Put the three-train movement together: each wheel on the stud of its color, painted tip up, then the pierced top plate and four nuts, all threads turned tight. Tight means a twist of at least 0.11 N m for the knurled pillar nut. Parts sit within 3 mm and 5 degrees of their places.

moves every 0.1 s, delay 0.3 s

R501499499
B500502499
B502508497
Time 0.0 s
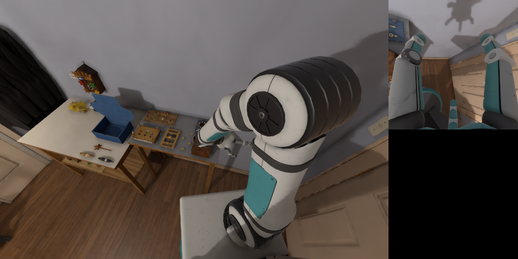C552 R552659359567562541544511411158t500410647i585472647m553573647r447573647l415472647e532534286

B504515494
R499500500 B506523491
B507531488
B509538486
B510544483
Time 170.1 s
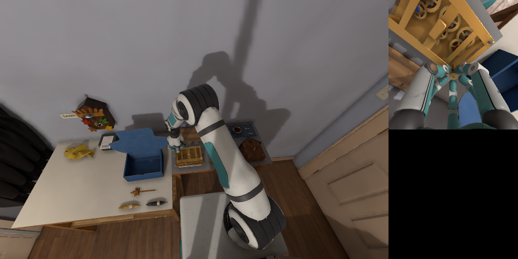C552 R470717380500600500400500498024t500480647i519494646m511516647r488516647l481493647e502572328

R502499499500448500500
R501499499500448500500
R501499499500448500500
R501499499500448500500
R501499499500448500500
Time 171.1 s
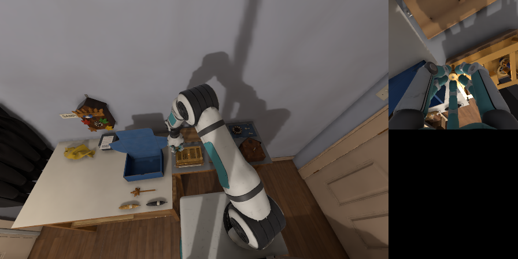C552 R470717380501600500533500406024t500480647i519494646m511516647r488516647l481493647e502573328

R501499499501501501500t500504500i497501500m498496500r503497500l503502500
R501499499501503501500t500506500i496501500m497495500r504496500l505502500
R501499499500507500500i496501500m496495500r504496500
R501499499500513500500t500506499i495502500m496495499r504495499l505502500
R501499499500528500500t500501499i495502500m499499499r501499499l501500499
R502500499500543500500t500502499i499500500m498497498r501498499l502500499
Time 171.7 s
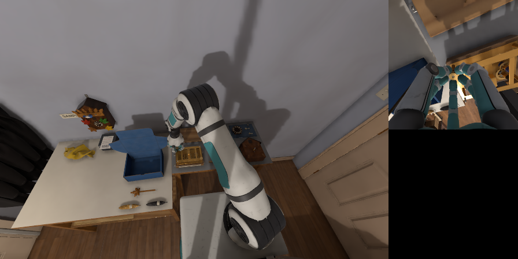C552 R470717380500600501535501406018t500483647i517495647m510514647r490514647l483495647e502572328

R502500499500551500500t500505497i495502496m494493495r504494496l506502496
R501499499500552500500t500509496i491503494m492490494r507490494l511503494
R501499499500552500500t500510495i489504493m490488492r508487492l514504493
R501499500500552501500
R501499500500552501500l512505493
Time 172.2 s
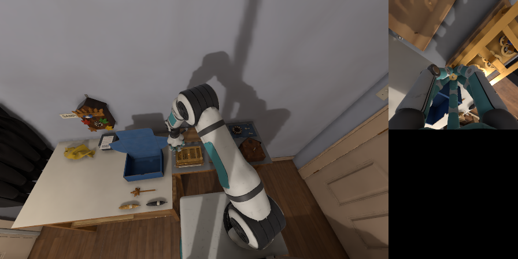C552 R470717380500600500476500403014t500485647i514495647m509512647r492513647l485495647e502572328

R501499499500552500500i489503494
R501499499500552500500m489490492
R501499500500552500500
R501499500500552500500
R501499500500552500500
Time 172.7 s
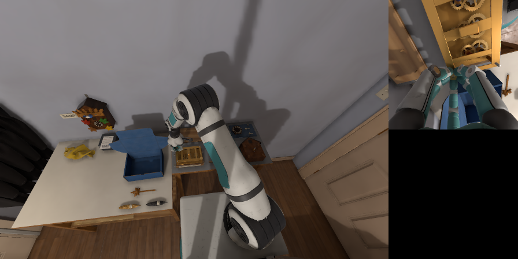C552 R470717380500600500406500465012t500486647i513496646m509511647r492512647l487495646e502573328

R501499500500552500500
R501499500501553500500
R501499500501553500500
R502499500500552500500
R502499500500552501500
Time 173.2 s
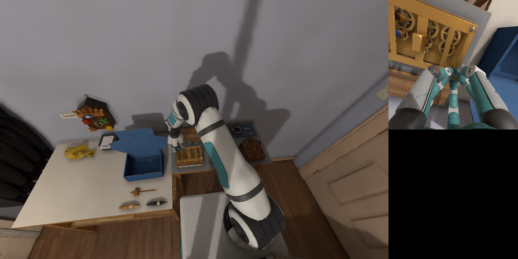C552 R470717380500600500418500557012t500486647i513496646m509511647r492512647l487495646e502573329

R502499500500552501500i489503493m488490492r507489493l511506494
R502499499500552500500
R501499499500552500500
R502499499500549500500
R502499500500531500500
